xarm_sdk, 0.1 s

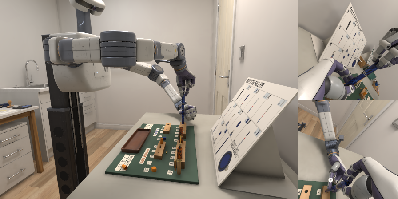R 544 30 987, 2 1 -100, 42 91 1, 9, tips 14 33 124, 24 57 125, 6 57 125, -10 43 56, -22 42 51. L 545 36 887, -39 -92 0, -92 39 0, 9, tips 15 -36 125, 23 -59 126, 6 -60 125, -10 -43 56, -22 -41 51. Base. Camera 570 -825 1121, -22 96 -18, 97 22 -3
right.set_servo_cartesian([543.7, 29.8, 986.8, 179.2, 0.7, 154.9])
right.set_gripper_position(81)
right.move_thumb(14.4, 32.9, 124.1)
right.move_index(24.2, 56.9, 125.5)
right.move_middle(6.0, 57.3, 125.0)
right.move_ring(-10.3, 43.2, 55.8)
right.move_little(-22.1, 41.9, 51.1)
left.set_servo_cartesian([545.5, 35.9, 886.8, 76.0, -89.9, -9.2])
left.set_gripper_position(76)
left.move_thumb(15.2, -35.8, 124.7)
left.move_index(22.8, -59.2, 125.6)
left.move_middle(6.4, -59.6, 125.1)
left.move_ring(-10.2, -42.8, 55.6)
left.move_little(-21.9, -41.5, 50.8)
base.move(0.0, 0.0, 0.0)

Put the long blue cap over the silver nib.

right.set_servo_cartesian([543.8, 29.9, 984.7, 179.1, 0.8, 154.9])
right.set_gripper_position(0)
right.move_thumb(14.4, 41.9, 121.1)
right.move_index(22.6, 53.6, 124.2)
right.move_middle(5.9, 52.3, 123.0)
right.move_ring(-10.4, 43.5, 55.3)
right.move_little(-21.8, 42.0, 51.1)
left.set_servo_cartesian([545.5, 36.0, 886.9, 62.7, -89.9, 4.1])
left.set_gripper_position(0)
left.move_thumb(18.9, -59.7, 115.5)
left.move_index(21.4, -45.9, 120.4)
left.move_middle(5.8, -49.7, 120.8)
left.move_ring(-10.5, -42.3, 56.0)
left.move_little(-21.2, -40.6, 51.6)
base.move(0.0, -0.2, 0.0)
